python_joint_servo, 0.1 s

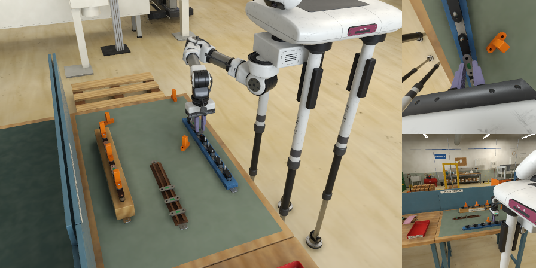R joints 64 99 -77 140 -75 91 -12, 539 42 922, 1 0 -100, 100 0 1, 17. Torso joints 587. Base. Camera 997 1178 1738, -31 -76 -57, -93 37 1
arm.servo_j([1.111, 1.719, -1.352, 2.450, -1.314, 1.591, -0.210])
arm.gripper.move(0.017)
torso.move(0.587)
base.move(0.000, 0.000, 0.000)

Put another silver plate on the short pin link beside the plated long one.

arm.servo_j([1.113, 1.717, -1.358, 2.452, -1.320, 1.589, -0.211])
arm.gripper.move(0.000)
